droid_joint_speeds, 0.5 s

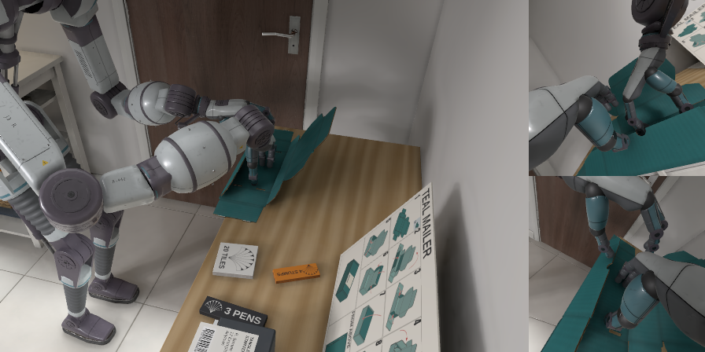R joints 69 23 -61 89 72 -65 -36, 671 87 822, 1 0 -100, 7 100 0, 75, tips 22 11 153, 30 107 154, 5 106 154. L joints 14 17 -20 126 -35 -52 46, 638 169 890, 64 12 -76, -75 -13 -65, 72, tips 23 -15 153, 30 -108 155, 6 -108 155. Torso joints 496. Base. Camera 938 -922 1593, -19 77 -60, 97 25 2

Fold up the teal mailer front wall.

[0.00, 0.00, 0.00, -0.01, 0.01, 0.01, -0.01, 0.35, 0.000, -0.002, 0.000, -0.001, -0.003, 0.001, 0.000, 0.000, 0.000, -0.16, 0.67, 0.06, 0.10, 0.59, 0.62, 0.06, 0.34, -0.004, 0.013, 0.000, 0.000, 0.000, 0.000, 0.000, 0.000, 0.000, 0.001, 0.000, 0.000, 0.000]
